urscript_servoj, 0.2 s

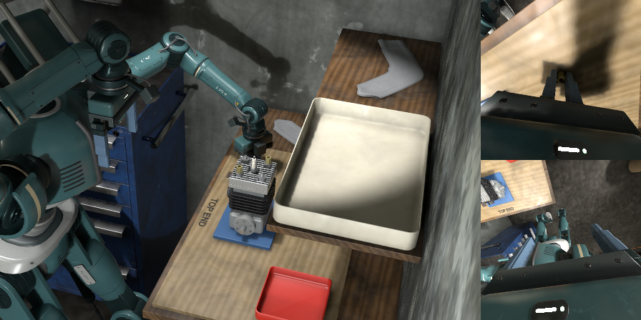R joints 164 32 -117 89 -31 110 -128, 310 -167 527, 0 0 -100, 0 -100 0, 110. L joints 98 76 -123 91 -88 65 -25, 414 476 26, 1 0 -100, 64 77 0, 17. Torso joints 421. Base. Camera 799 -1071 1240, -21 77 -60, 96 29 3
servoj([2.8581, 0.5602, -2.0397, 1.5485, -0.5375, 1.9246, -2.2257]) # right
rq_move(0) # right
servoj([1.7169, 1.3231, -2.1443, 1.5928, -1.5404, 1.1263, -0.4380]) # left
rq_move(216) # left
set_torso([0.421])
set_base([0.000, 0.000, 0.0000])

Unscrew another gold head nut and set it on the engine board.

servoj([2.8587, 0.5604, -2.0394, 1.5479, -0.5372, 1.9254, -2.2257]) # right
servoj([1.7164, 1.3241, -2.1449, 1.5950, -1.5424, 1.1247, -0.4362]) # left
rq_move(190) # left
set_base([0.000, 0.000, 0.0001])
